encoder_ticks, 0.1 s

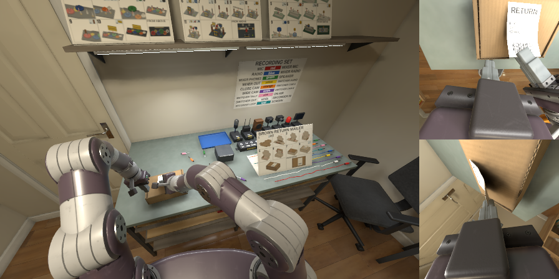R joints -41 26 52 68 153 19 -44, 480 221 127, 48 62 -62, -70 -16 -70, 0. L joints 20 25 19 101 15 34 -28, 440 291 137, 7 -14 -99, 8 -99 14, 0. Torso joints 766. Base. Head -4 40. Camera 27 -4 793, 77 -5 -64, -7 -100 0
1581,2345,2637,2823,3784,2265,1545,0,2273,2338,2264,3197,2223,2440,1734,0,766,0,0,2048,2002,2499

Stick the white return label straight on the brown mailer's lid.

1578,2353,2668,2808,3816,2288,1507,0,2298,2435,2223,3065,2243,2515,1724,0,766,0,0,2048,2002,2499
